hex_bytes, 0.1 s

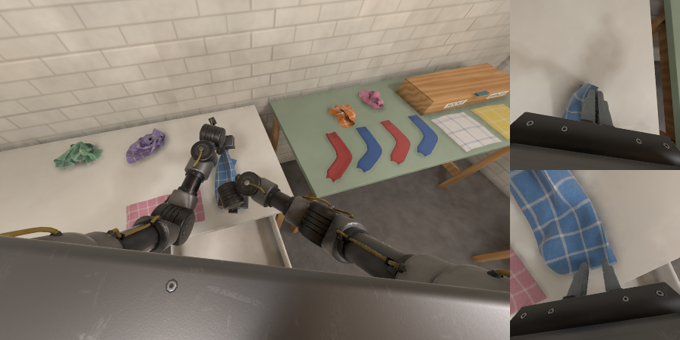R -82 762 312, -2 97 24, 100 2 -2, 25. L -134 675 555, 6 88 47, 100 -9 4, 2. Base. Head 6 57. Camera 1597, 0 84 54, 100 0 0

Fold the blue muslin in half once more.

8037E87F880E8367C9BED800800800800800800F2E800800800800800
